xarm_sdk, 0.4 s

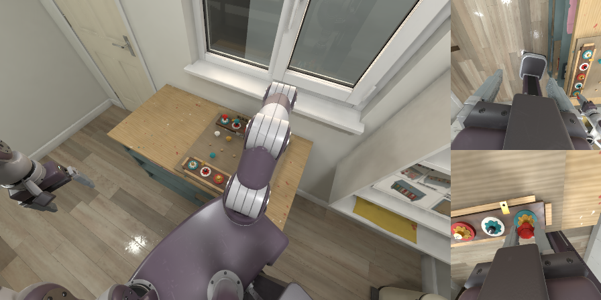R 122 -321 92, 0 0 -100, -95 -31 0, 34. L 415 176 412, 0 0 -100, 0 -100 0, 94. Base. Head -43 57. Camera -7 -49 902, 40 -37 -84, -68 -73 0
right.set_servo_cartesian([121.5, -321.1, 91.9, 179.8, -0.1, -71.8])
right.set_gripper_position(304)
left.set_servo_cartesian([414.8, 176.5, 412.5, -180.0, 0.1, 0.0])
left.set_gripper_position(850)
base.move(0.0, 0.0, 0.0)
head.move(-42.7, 57.3)

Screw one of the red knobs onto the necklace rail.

right.set_servo_cartesian([121.5, -321.2, 89.7, 179.8, -0.1, -94.0])
right.set_gripper_position(250)
left.set_servo_cartesian([414.6, 176.6, 412.5, -180.0, 0.1, 0.0])
